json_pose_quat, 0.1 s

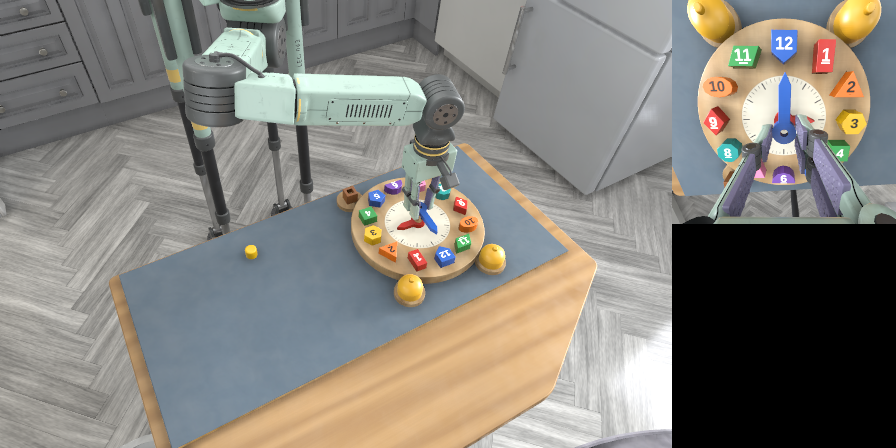R 663 156 93, 0 0 -100, -8 -100 0, 28. Base. Camera 1205 -324 838, -58 31 -75, 47 88 0
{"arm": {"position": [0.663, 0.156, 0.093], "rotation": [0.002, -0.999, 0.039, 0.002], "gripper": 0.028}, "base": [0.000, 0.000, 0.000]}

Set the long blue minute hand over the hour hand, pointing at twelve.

{"arm": {"position": [0.662, 0.157, 0.092], "rotation": [0.001, -0.999, 0.037, 0.002], "gripper": 0.019}}
